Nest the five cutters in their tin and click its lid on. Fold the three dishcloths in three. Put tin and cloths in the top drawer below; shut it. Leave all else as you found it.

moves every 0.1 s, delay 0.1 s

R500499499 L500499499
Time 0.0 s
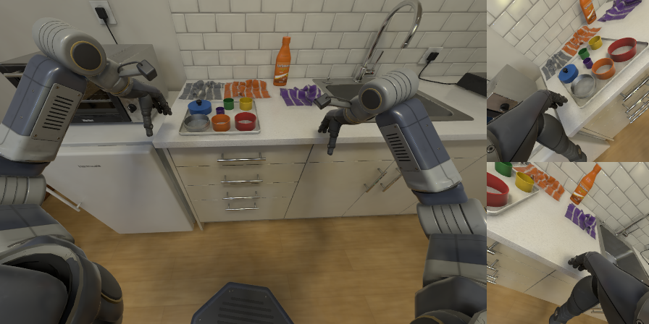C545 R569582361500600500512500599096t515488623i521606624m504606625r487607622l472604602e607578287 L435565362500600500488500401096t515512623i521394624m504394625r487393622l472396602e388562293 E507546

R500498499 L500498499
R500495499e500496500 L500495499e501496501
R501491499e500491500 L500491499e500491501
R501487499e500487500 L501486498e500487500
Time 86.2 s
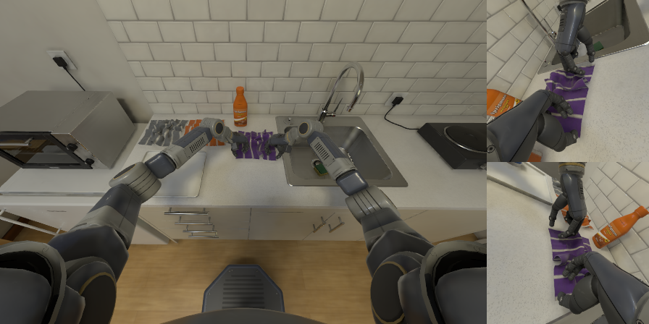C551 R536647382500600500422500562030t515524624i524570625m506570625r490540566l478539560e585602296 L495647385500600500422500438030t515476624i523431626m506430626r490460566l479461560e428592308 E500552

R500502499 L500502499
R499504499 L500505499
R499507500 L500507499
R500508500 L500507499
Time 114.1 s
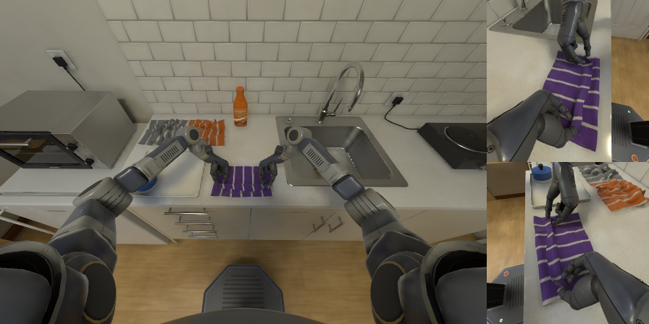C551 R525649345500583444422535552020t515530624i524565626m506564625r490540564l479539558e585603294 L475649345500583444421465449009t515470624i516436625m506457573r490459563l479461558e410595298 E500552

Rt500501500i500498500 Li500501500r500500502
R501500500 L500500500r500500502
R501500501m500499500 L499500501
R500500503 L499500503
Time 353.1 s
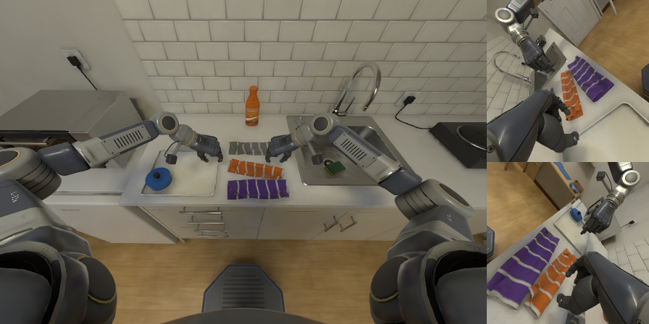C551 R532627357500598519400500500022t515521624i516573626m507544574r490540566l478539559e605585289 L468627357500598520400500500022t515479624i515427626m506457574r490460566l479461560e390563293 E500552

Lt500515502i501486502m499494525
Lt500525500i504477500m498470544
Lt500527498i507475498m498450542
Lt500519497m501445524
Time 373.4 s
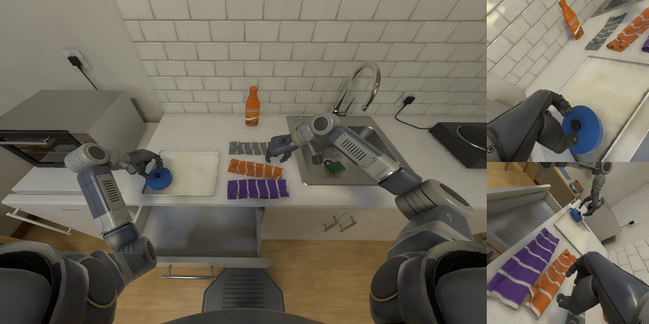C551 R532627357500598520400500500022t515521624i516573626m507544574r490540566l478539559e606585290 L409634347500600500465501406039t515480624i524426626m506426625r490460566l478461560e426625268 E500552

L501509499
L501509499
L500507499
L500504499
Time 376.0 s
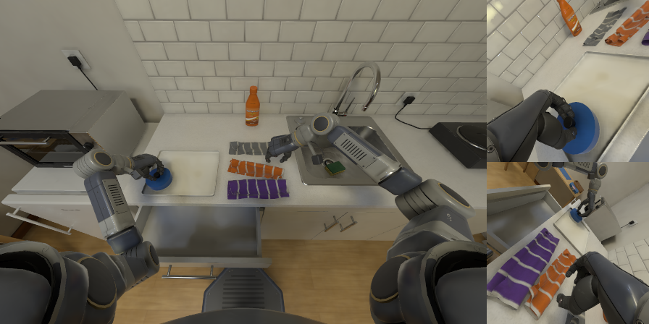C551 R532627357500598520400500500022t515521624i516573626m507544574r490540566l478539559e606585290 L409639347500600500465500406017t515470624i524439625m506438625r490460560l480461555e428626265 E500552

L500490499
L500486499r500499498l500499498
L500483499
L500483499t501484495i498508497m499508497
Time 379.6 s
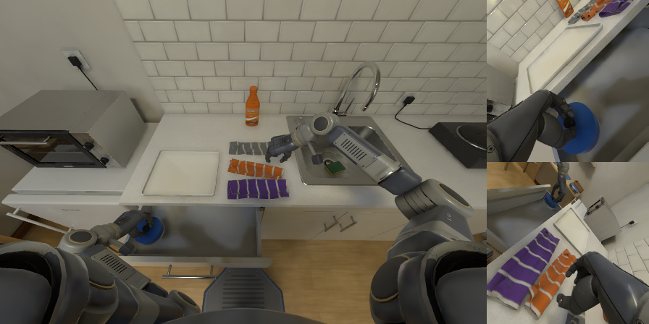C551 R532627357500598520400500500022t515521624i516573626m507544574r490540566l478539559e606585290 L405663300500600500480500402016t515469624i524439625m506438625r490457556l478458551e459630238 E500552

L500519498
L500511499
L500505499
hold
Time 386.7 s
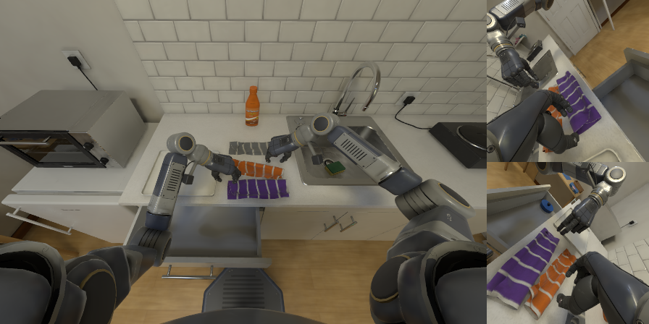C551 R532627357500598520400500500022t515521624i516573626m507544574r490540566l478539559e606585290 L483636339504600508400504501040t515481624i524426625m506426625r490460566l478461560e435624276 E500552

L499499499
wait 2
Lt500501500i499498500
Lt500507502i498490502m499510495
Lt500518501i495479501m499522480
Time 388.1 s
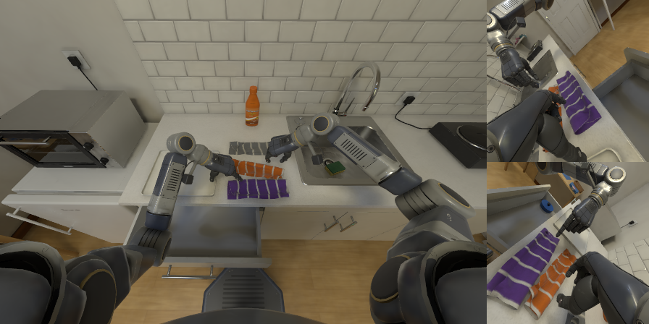C551 R532627357500598520400500500022t515521624i516573626m507544574r490540566l478539559e606585290 L483636339504600508400504501071t515512623i516395624m506456575r490460566l478461560e435624276 E500552

R503502495499500500500 L500501499t500484501i500515501
R505503492498500501500 L500503499t500489500i500511500
R507505489497500501500 L501504500t500488500i500511500
R508506488497500501500 L502504500t500486500i500512500
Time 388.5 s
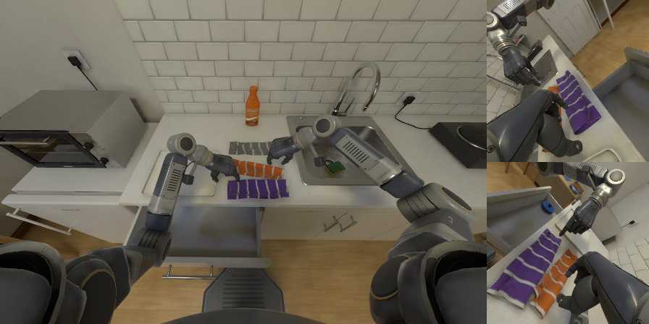C551 R534628354499598517400499500022t515521624i516573626m507544574r490540566l478539559e606586288 L483637340504600508400504501045t515494624i515412626m506456575r490460566l478461560e435624276 E500552

R508507489497500501500 L502503499t500488500i500511500
R508507488497500501500 L501503499t500501500i500503500
R508507488497500501500 L501504499t500496499i500506499m500500499l501500499
R508507489498500501500 L501504500t500501500i500503500l501500500
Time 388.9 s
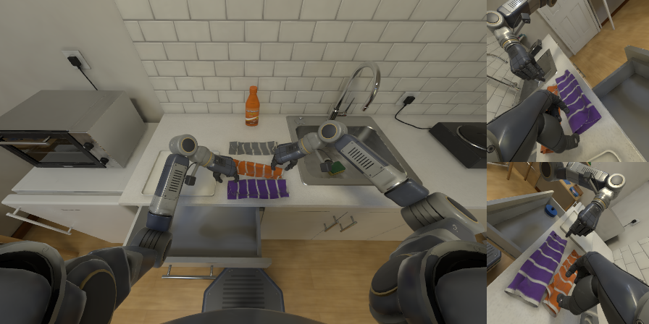C551 R538631349497599513400497501022t515521624i516573626m507544574r490540566l478539559e608589284 L484639340504600508400504501029t515484625i515423626m506456575r490460566l478461560e435624276 E500552

R507507490498500501500 L501504500t500497500i500504500
R506508490498500500500 L501504500t500497500i500503500
R505510491498500500500e502502494 L501504499t501488498i501512498m500500498r500499498l500500498
R506511492498500500500 L501503499t500498500i500502500m500500501r500500501l500500499
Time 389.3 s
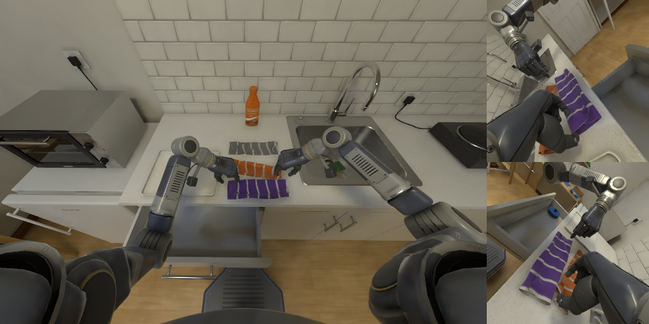C551 R541635345496599510400496501022t515521624i516573626m507544574r490540566l478539559e609591279 L485641340504600508400504501023t515480624i516428625m506456574r490460566l479461560e435624275 E500552

R505511492 L501503500i499498500r500500501l500500501
R504512492 L501504500l500500501
R503512494 L501504499
R503510496 L501503499
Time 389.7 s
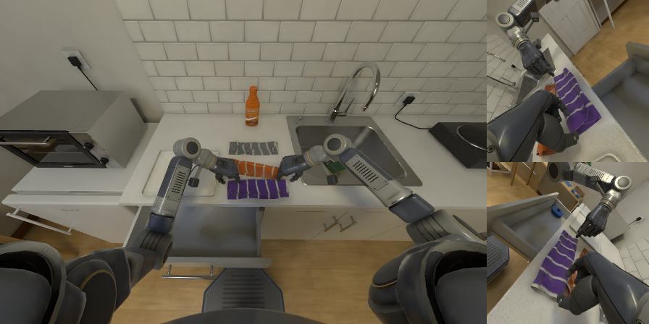C551 R543641342496600508400496501022t515521624i516573626m507544574r490540566l478539559e610594275 L485643341504600508400504501021t515478624i515429625m506456574r490460566l479461560e436625275 E500552

R502507497500500500500
L500500500
hold
hold
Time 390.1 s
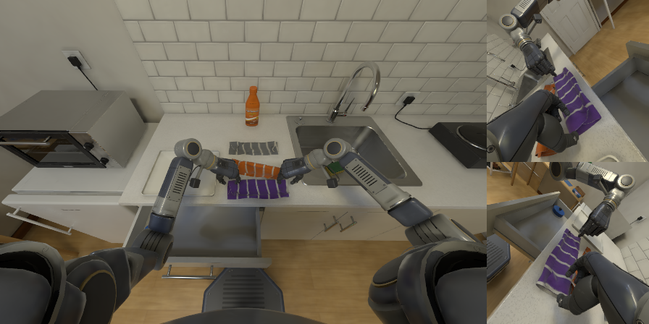C551 R544644341496600508400496501022t515521624i516573626m507544574r490540566l478539559e610595274 L486643341504600508400504501021t515479624i515428625m506456575r490460566l479461560e436625275 E500552

hold
R499504498 L500504498
R498509498 L501510498
R498512498 L501512498
R498511499 L501511498
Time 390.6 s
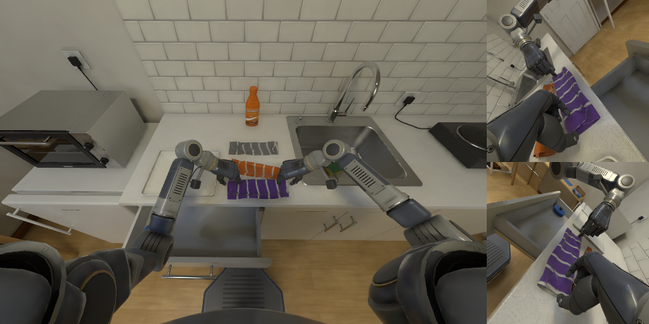C551 R544645341496600508400496501022t515521624i516573626m507544574r490540566l478539559e609596273 L486645341504600508400504501021t515479624i515428625m506456575r490460566l479461560e436625274 E500552

R498510499 L501510498
R498509498e499501502 L501509498
R499506498 L501507498
R499503499 L500504498
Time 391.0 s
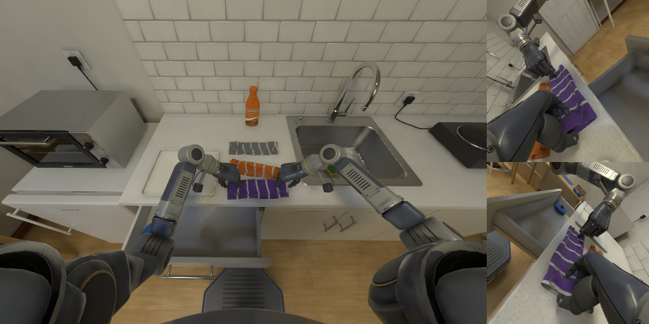C551 R543651341496600508400496501022t515521624i516573626m507544574r490540566l478539559e608598273 L487650340504600508400504501021t515479624i515428625m506456575r490460566l479461560e437626272 E500552

R499502499i499500500 L500502499
R499503499 L500503499
Rt500501500 Li500499500
hold
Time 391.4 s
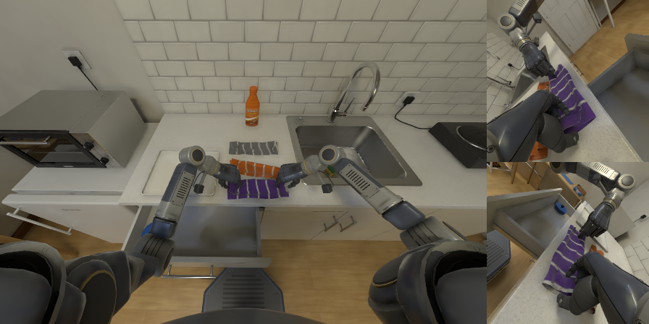C551 R543651341496600509400496501022t515521624i515573626m507544574r490540566l478539559e608598274 L487651341504600509400503501021t515479624i515428625m506456575r490460566l479461560e437626272 E500552

Li500499501
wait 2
Ri500498499 Li500501500
R498503499t500505500i500494499 L501503499t501495500i500506500
R497503499i500495500 L502503499
R496503499 L503503499i500506500
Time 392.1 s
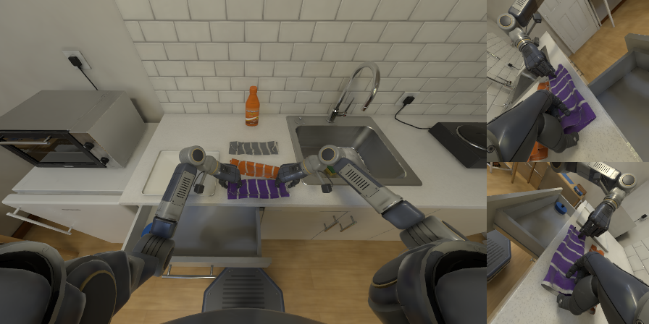C551 R543651341497600508400497501022t515521624i515571625m507544574r490540566l478539559e608598274 L487651341504600509400504501022t515479624i515429626m506456575r490460566l479461560e437626272 E500552

R496503500i500496500 L502503499t500495500i500507500
R495503499t500506500i500495500 L502503499t500495500i500507500
R495503499i500495500 L502503499i501507500
R495503499t501506500i501495500 L502503499t500495500i501508499
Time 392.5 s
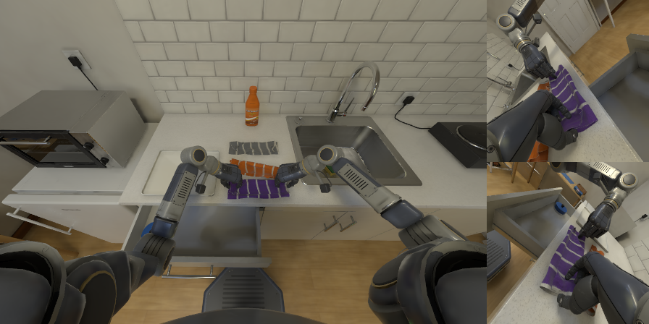C551 R542651341497600508400497501018t514521625i515565625m507544574r490540566l478539559e608598274 L489651341504600509400504501012t515473624i515437626m506456575r490460566l479461560e437626272 E500552

R495503499t501508500i501494500 L502503499t500495500i501508499
R495503499i501494500 L502503499t500494500i501508500
R495503499t501509499i500494500 L501503499t501494500i501507500
R495503499t501510499i500494500 L501503499t500494500i501508499
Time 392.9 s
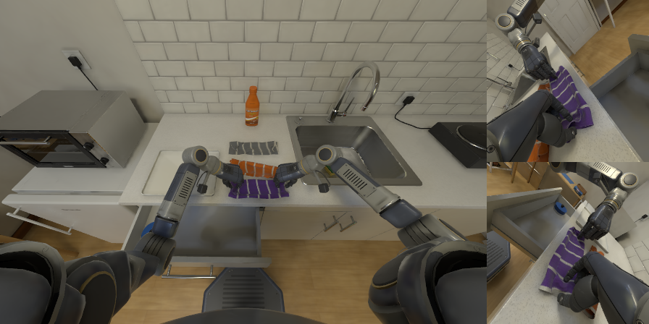C551 R541651341497600509400497501013t514523625i516559626m507544574r490540566l478539559e607598275 L490651341504600509400504501003t515468625i516444627m506456575r490460566l479461560e437626273 E500552

R495503499t501510499i501493500 L501503499t500494500i501508498
R496503499i501493499 Lt500493499
Rt501508499i501493498 L500503499t500492499
Rt501508499i501494498 Lt501493498i501504499
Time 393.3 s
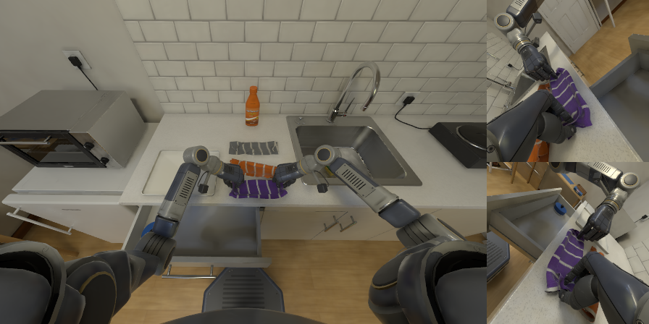C551 R540651341497600509400497501004t514529625i516552626m507544574r490540566l478539559e607598275 L491651341504600509400504501000t514465625i517449625m506456575r490460566l479461560e438626273 E500552

Lt502484494i503515494m500500497r500500498l500500498
Rt501509499 Lt503474490i505524489r500500497l501500497
Lt503471488i503527486m500500497r500500497
Rt502509499i500501500 Lt503470488i502526486m500500497r500500497l501499497
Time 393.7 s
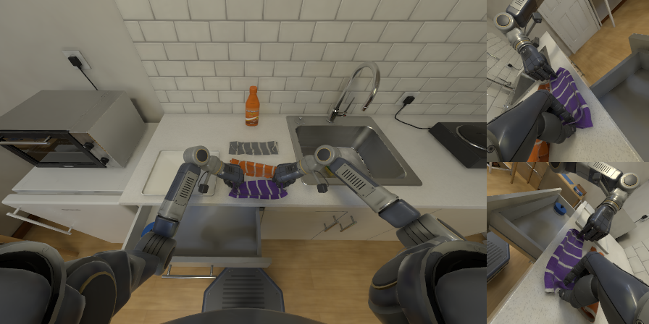C551 R540651341497600508400497501001t514531625i517550625m507544574r490540566l478539559e607598275 L491651341504600508400504501000t514463625i519451625m506456572r490460564l479461557e438626273 E500552

Rt502510498i501496499 Lm500500497r500500497
Rt503519494i502486495m500500498r500501498l500500498 Lm500500497r500500497l500500498
Rt504527489i504476489m500500497r500500497l501500497 Lm500500497r500500497l500500498
Rt504530488i505474487m500500497r500500497 Lm500500497l500500498
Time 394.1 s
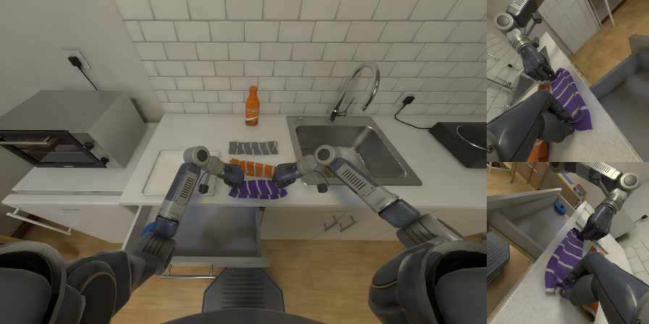C551 R539651341497600508400496501000t513534625i517550625m507544573r490540565l478539558e607598275 L491651341504600508400504501000t512462625i518451625m506456568r490460561l479460555e438626273 E500552

Rt505530488m500500497r500500497l501501498 Lm500500497r500499497l500499498
Rm500500497r500500497l501501498 Lm500500497l500499498
Rm500500497r500500497l500500498
Rm500500497r500500497l500500498 Lt508472488m500499498r499499499l500499499
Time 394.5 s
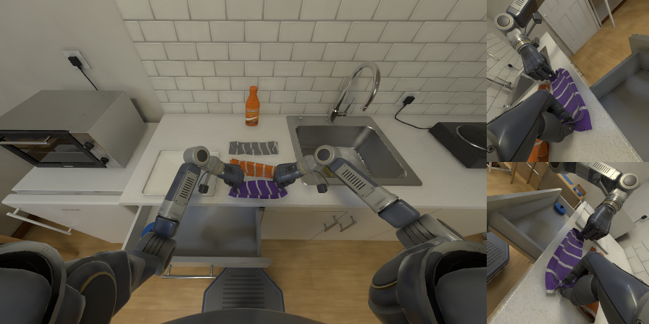C551 R539651341496600508400496501000t513535625i517550625m507544569r490540561l479540555e607599275 L491651340504600508400504501000t510461624i518451625m506456564r490459557l479459552e438626273 E500552

Rm500500497l500500498 Ll500499499
R499501499m500500497r500501497l500501498 L499501499r500499499
R500499498m500500497l500501498 L499498498r500499499
R500495498i505474487m500501498 L499494498
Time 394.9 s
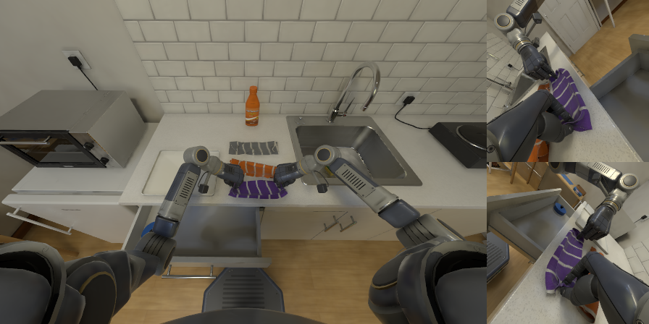C551 R539651341496600508400496501000t513536625i517550625m507544565r490541558l479541552e607599275 L491651340504600508400504501000t510461624i518451625m506455563r490458556l478458551e438626273 E500552

R500490497m500501498r499501499l500501499 L499490497r500499499
R500487495 L499487496
R500486494r500501499 L498486496
R501486495r500502499 L498486496
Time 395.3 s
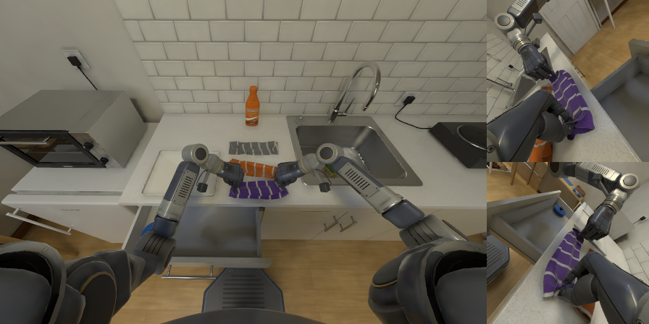C551 R539647340496600508400496501000t513536625i517550625m507545563r490541557l478542551e608598274 L491647339504600508400504501000t510461624i518451625m506455563r490457556l478458551e438626273 E500552

R500487495e504492501 L499487496
R500487495 L499487496
R500487494 L499487495
R500489495 L499490495
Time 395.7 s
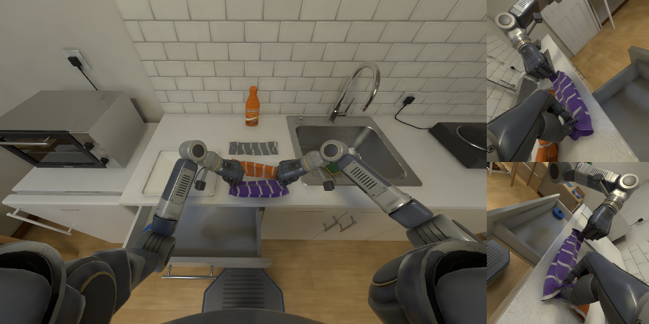C551 R540641338496600508400496501000t513536625i517550625m507545563r490543556l478542551e610595273 L491641338504600508400504501000t510461624i518451625m506455563r490457556l478458551e437625274 E500552

R500492496 L499493496
L498495498
hold
hold
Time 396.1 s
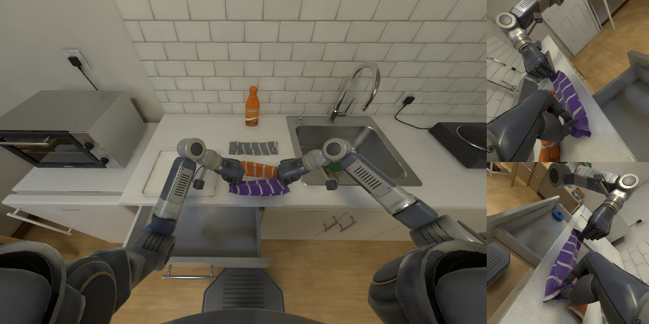C551 R540638337496600508400496501000t513536625i517550625m507545563r490543556l478542551e611594273 L491638337504600508400504501000t510461624i518451625m506455563r490457556l478458551e437625275 E500552

R499499499
hold
Le492498503
Le483495505
Le478493507
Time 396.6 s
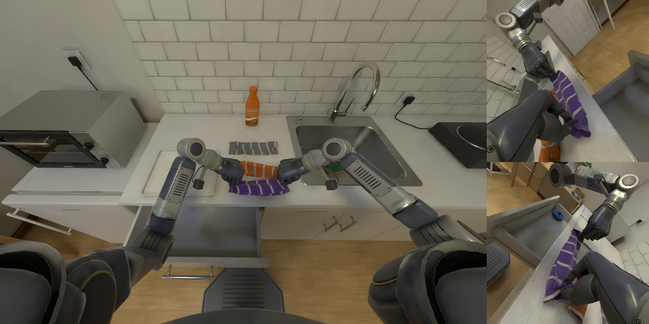C551 R540638337496600508400496501000t513536625i517550625m507545563r490543556l478542551e611594273 L490638337504600508400504501000t510461624i518451625m506455563r490457556l478458551e436625275 E500552

Le477491507
Le476489508
L500499499e475487508
Le475486509
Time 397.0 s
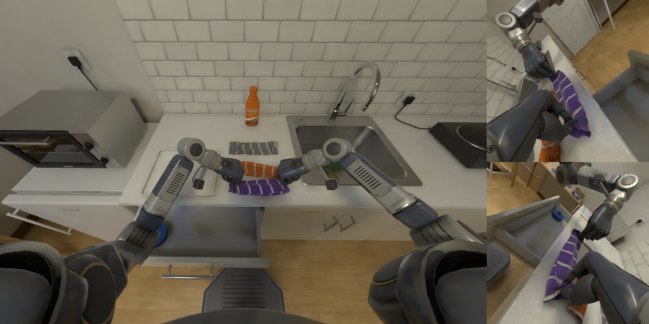C551 R540638337496600508400496501000t513536625i517550625m507545563r490543556l478542551e611594273 L491638337503600508400503501000t510461624i518451625m506455563r490457556l478458551e426621278 E500552

Le475483510
Le474481511
Le474478511
Le476475512
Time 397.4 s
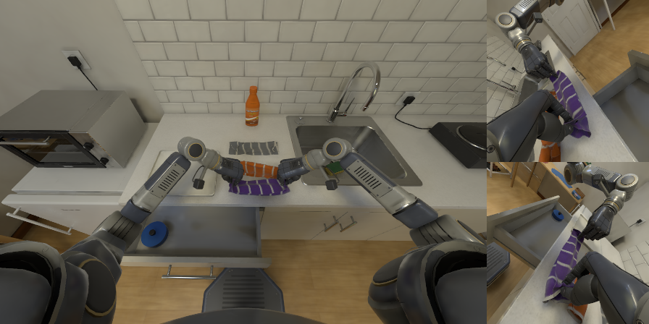C551 R540638337496600508400496501000t513536625i517550625m507545563r490543556l478542551e611594273 L491638337503600508400503500000t510461624i518451625m506455563r490457556l478458551e415613282 E500552

Le477473512
Le479471513
Le481469514
L500499499e483467514
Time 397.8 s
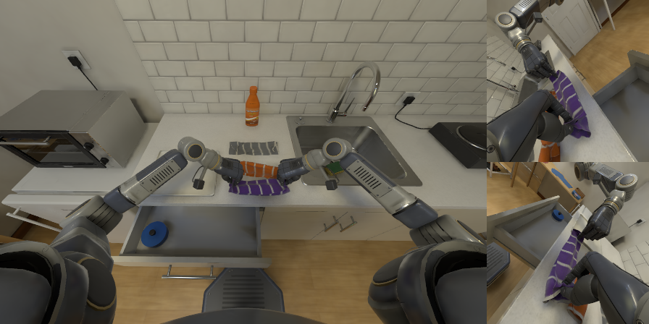C551 R540638337496600508400496501000t513536625i517550625m507545563r490543556l478542551e611594273 L491638337503600508400503500000t510461624i518451625m506455563r490457556l478458551e404601288 E500552

Le486465514
L500499499e489464514
Le492464514
Le495465513
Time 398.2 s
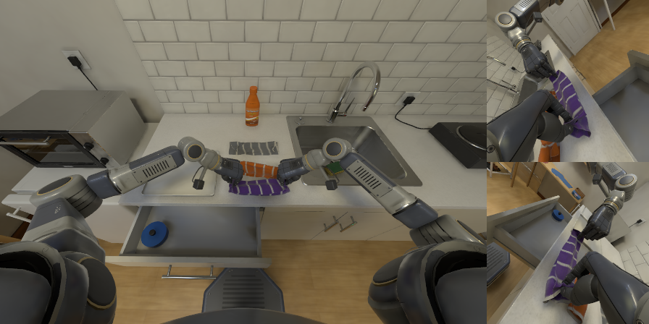C551 R540638337496600508400496501000t513536625i517550625m507545563r490543556l478542551e611594273 L490638337503600508400503500000t510461624i518451625m506455563r490457556l478458551e398586294 E500552

Le498463513
Le502465513
R500499498 L500498498e503471510
R498497494 L497496494e498482502
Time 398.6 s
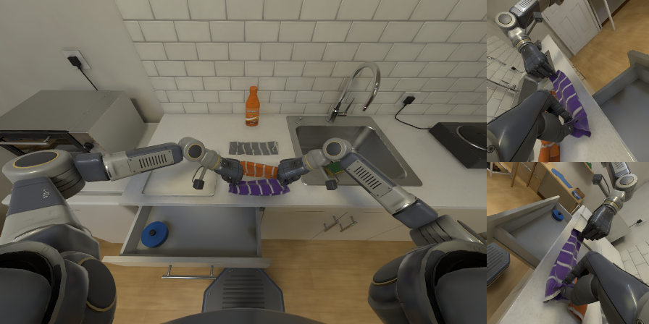C551 R540638337496600508400496501000t513536625i517550625m507545563r490543556l478542551e611594273 L490638337503600508400503500000t510461624i518451625m506455563r490457556l478458551e397570299 E500552

R494494489 L494494489e494495495
R488490484 L489490484e487497488
R484489480 L484489480e482493483
R481492479 L479492479e482495480
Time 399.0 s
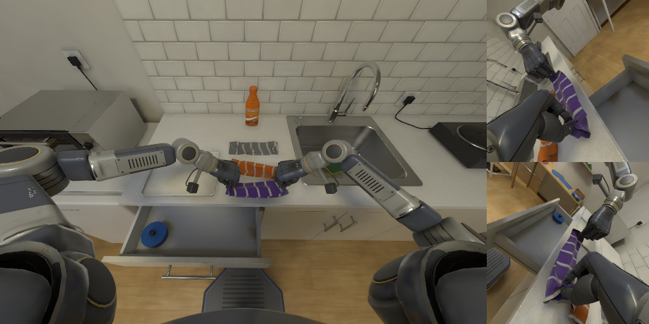C551 R537636332496600508400496501000t513536625i517550625m507545563r490543556l478542551e612594271 L488636332504600508400504500000t510461624i518451625m506455563r490457556l478458551e393564297 E500552

R478496480501500500500 L477496480501500500500e480497476
R476499481 L476499482e480498474
R474500482501500500500 L475501483501500500500e482499473
R474501482 L474501483e484500472
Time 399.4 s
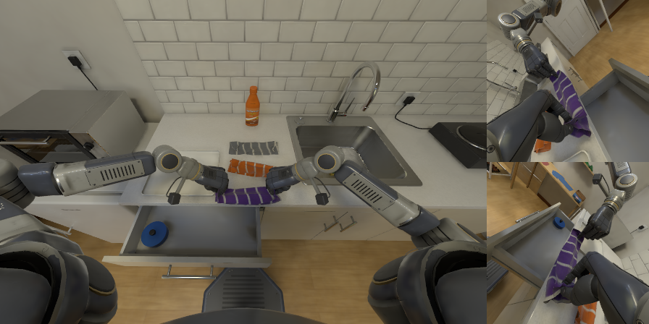C551 R526634323496599510400496501000t513536625i517550625m507545563r490543556l478542551e612595271 L477634323504599510400504500000t510461624i518451625m506455563r490457556l478458551e385562287 E500552

R475501482501500500500 L474501482501500500500e484500469
R475501482 L475501482
R474501481501500500500 L475501482501500500500
R474501482502500501500 L475502482
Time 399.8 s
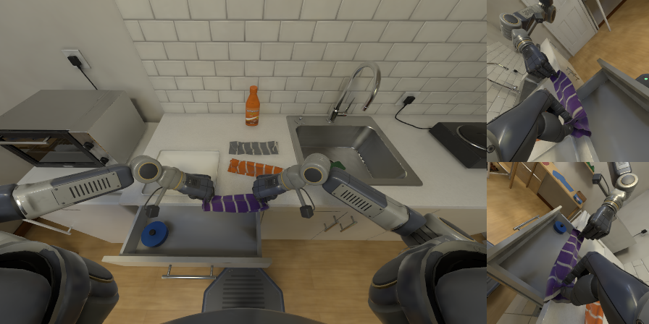C551 R515634316497599511400496501000t513536625i517550625m507545563r490543556l478542551e609597274 L465634316505599511400505500000t510461624i518451625m506455563r490457556l478458551e377562272 E500552

R475502482 L475502482501500501500e491498466
R475502482501500500500 L474501482501500501500e493498464
R475501482502500500500 L475501483501501500500e494499463
R476502483 L475502483501500500500e498499466
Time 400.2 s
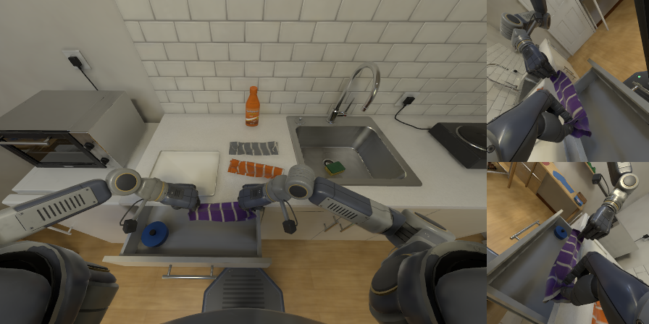C551 R503635308496599513400496501000t513536625i517550625m507545563r490543556l478542551e603601279 L454635308504599513400504500000t510461624i518451625m506455563r490457556l478458551e373563256 E500552

R477504483501500500500 L476504484502500501500e499493470
R479509486502500500500 L479509486502500501500e500496474
R483515489503500500500 L482515489502500500500e502506477
R486522492504500500500 L486522493503500500500e503515481
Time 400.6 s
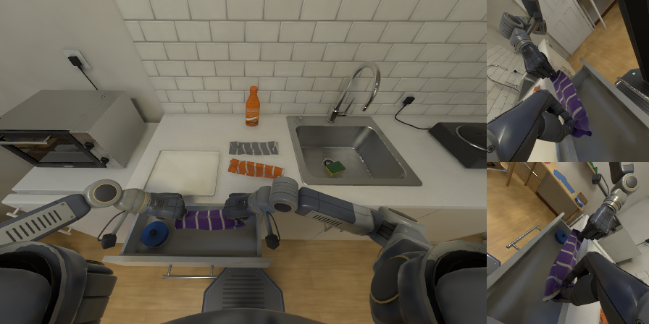C551 R493638302496599516400496501000t513536625i517550625m507545563r490543556l478542551e596606283 L444638302504599516400504500000t510461624i518451625m506455563r490457556l478458551e373561241 E500552

R488526495504500500500 L488526495504500500500e504517486
R491528497504500500500 L491527496503500501500
R495529498503500500500 L494528498503500501500
R498529499 L497529500
